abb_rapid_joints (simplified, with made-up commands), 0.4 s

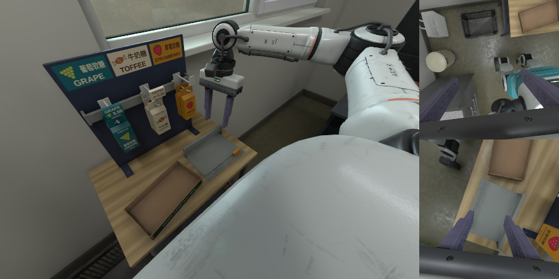R joints 107 72 -104 100 -78 89 -75, 432 -377 253, -2 12 -99, 98 21 1, 62. L joints 8 147 35 90 -24 115 -148, 257 270 626, 0 0 -100, 0 -100 0, 128. Torso joints 390. Base. Head -44 47. Camera 128 -55 620, 50 -47 -73, -69 -72 0
T_ROB_R: MoveAbsJ [106.9,71.7,-104.4,99.9,-78.0,88.7,-74.7], v10, fine, tool0;
T_ROB_R: g_MoveTo 62.4;
T_ROB_L: MoveAbsJ [8.2,146.6,34.7,90.0,-23.8,115.2,-148.2], v10, fine, tool0;
T_ROB_L: g_MoveTo 128.0;
Set_torso [390.5];
Set_base [0.0,0.0,0.0];
Set_head [-43.5,46.7];

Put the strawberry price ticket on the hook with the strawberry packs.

T_ROB_R: MoveAbsJ [101.8,75.5,-109.0,96.1,-82.6,85.9,-127.6], v300, fine, tool0;
T_ROB_L: MoveAbsJ [8.2,146.6,34.7,90.1,-23.8,115.2,-148.2], v10, fine, tool0;
